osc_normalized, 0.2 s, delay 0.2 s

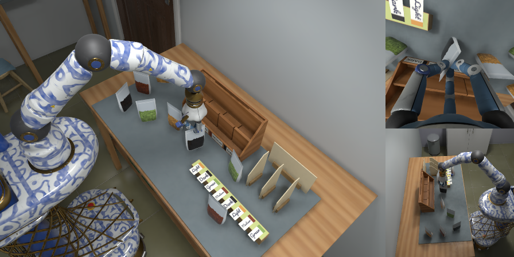R 530 -237 163, 1 0 -100, 32 95 0, 0, tips 0 -9 147, 6 4 146, -6 4 146. Base. Camera 51 -760 1078, 41 46 -79, 74 -67 0

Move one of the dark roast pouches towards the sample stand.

[-0.001, 0.000, -0.069, 0.000, 0.000, 0.000, 1.00, 0.000, 0.000, 0.000, 0.000, 0.000, 0.000, 0.000, 0.000, 0.000, 0.000, 0.000, 0.000]
